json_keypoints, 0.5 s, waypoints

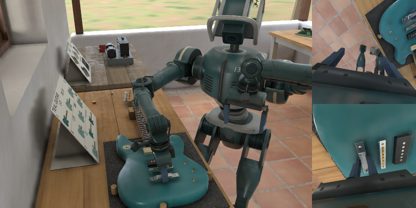R 558 -29 64, -7 8 -99, -70 -71 -1, 19. L 378 176 245, 0 0 -100, 0 -100 0, 110. Base. Camera 1293 435 745, -75 -51 -42, -55 83 -2
{"right": {"points": [567.2, -38.2, 183.2, 572.0, -14.6, 64.0, 544.7, -42.5, 63.8]}, "left": {"points": [377.6, 176.2, 365.2, 377.8, 111.1, 245.2, 377.6, 241.1, 245.2]}, "base": [0.0, 0.0, 0.000]}

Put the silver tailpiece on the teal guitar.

{"right": {"points": [567.0, -37.9, 182.4, 577.4, -9.2, 63.2, 539.3, -47.9, 62.9]}}
